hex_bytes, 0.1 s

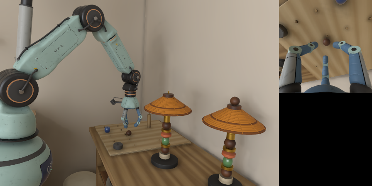R -40 371 1071, -1 100 -1, 52 1 86, 47, tips 0 -31 147, 27 16 147, -27 16 147. Base. Camera 1265, 1 19 98, 100 -3 0

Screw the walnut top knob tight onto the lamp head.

80580080D7F98067F2ACB800800800800800800800800800800800800
